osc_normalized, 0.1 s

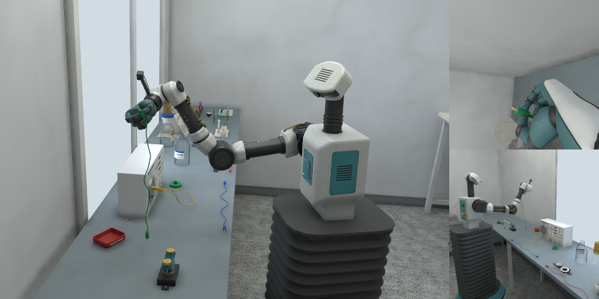R 646 -26 536, -17 97 14, 84 22 -49, 0, tips 18 35 106, 19 56 108, 7 45 62, -10 43 55, -22 42 50. Base. Camera 682 1367 896, -20 -93 -32, -98 20 5

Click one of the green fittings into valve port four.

[0.000, 0.000, 0.000, 0.000, 0.000, 0.000, 1.00, 0.000, 0.000, 0.000, 0.000, 0.000, 0.000, 0.000, 0.000, 0.000, 0.000, 0.000, 0.000, 0.000, 0.000, 0.000, -0.003, -0.058, 0.000]
